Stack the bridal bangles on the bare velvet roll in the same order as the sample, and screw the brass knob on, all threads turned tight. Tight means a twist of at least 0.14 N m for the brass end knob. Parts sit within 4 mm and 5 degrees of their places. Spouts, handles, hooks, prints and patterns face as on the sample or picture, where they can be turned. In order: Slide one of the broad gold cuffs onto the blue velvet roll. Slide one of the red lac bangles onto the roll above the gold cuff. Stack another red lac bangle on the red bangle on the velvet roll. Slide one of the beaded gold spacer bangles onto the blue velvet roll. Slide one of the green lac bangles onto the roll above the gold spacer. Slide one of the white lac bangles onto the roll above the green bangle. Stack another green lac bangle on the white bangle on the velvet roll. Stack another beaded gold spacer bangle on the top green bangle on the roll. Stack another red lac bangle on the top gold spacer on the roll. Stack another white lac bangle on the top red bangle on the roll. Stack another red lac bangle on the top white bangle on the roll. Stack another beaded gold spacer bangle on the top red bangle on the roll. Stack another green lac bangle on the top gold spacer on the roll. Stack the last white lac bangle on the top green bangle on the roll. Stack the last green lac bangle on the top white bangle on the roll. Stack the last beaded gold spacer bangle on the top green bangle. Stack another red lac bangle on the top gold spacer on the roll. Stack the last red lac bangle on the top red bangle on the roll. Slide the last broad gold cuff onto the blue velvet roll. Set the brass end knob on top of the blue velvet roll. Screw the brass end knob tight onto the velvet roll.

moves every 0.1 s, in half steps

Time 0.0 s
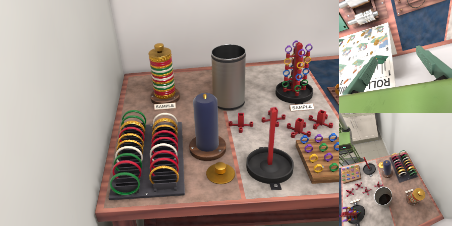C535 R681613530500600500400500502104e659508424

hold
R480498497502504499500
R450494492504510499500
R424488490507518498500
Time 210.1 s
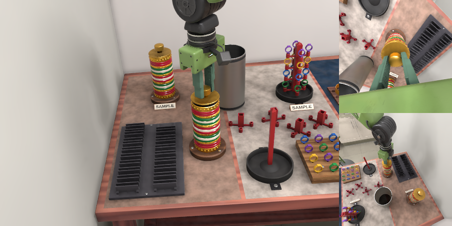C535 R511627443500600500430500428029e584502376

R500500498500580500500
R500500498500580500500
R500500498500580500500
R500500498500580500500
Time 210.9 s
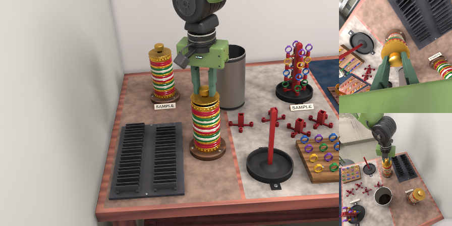C535 R511627443500600500412500548029e583502376

R500500498500580502500
R500500498500580502500
R500500498500578500500
R499500498500578500500
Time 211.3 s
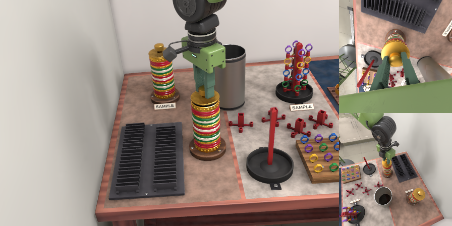C535 R511627443500600500455500589029e584502376

R499500498500580500500
R500500500500580500500
R500500500500580500500
R500500500500580500500
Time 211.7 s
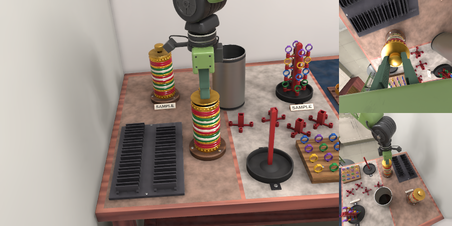C535 R511627442500600500515500599029e584502376

R498500500500576500500
R498500500500550500500
hold
R500500500
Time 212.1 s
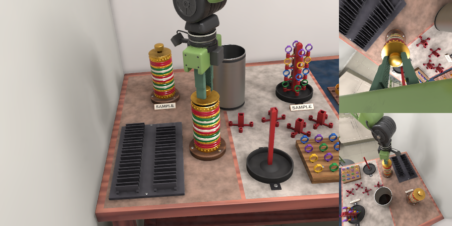C535 R511627442500600500550500587029e584502376

hold
R500500500500500500511
hold
hold
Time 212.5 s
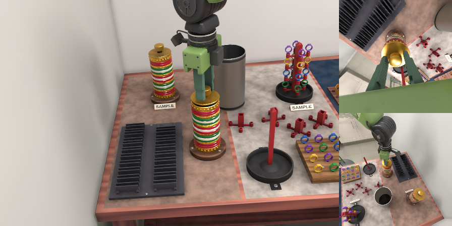C535 R511627442500600500550500587040e584502376

hold
R500500500500496500500
R500500500500470500500
R500500500500438500500
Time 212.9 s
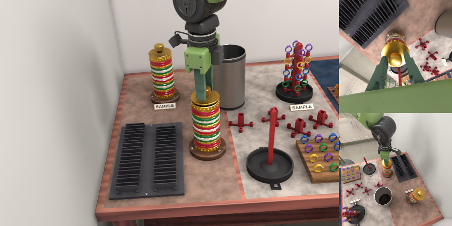C535 R511627442500600500541500591040e584502376

R500500500500424500500
R500500500500422500500
R500500500500420500500
R500500500500420500500
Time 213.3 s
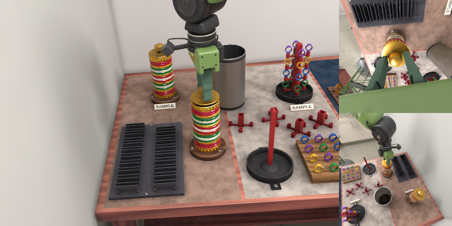C535 R511627442500600500476500597040e584502376

R500500500500422500500
R500500500500422500500
R500500500500420500500
R500500500500420500500
